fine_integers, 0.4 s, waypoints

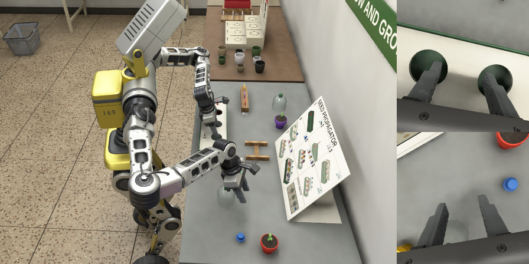R 385 -402 122, 34 -15 -93, -41 -91 0, 44. L 358 25 54, 31 -5 -95, -18 -98 -1, 59. Base. Camera 151 -1131 1065, 8 75 -66, 99 -12 -2
38452,-40232,12206,29448,-6332,5670,4359,35775,2473,5402,30669,-2790,4938,5875,0,0,0

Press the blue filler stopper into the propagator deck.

37090,-42731,11151,29448,-6333,5670,4359,36319,3847,7743,30667,-2912,4937,5875,-1,0,2
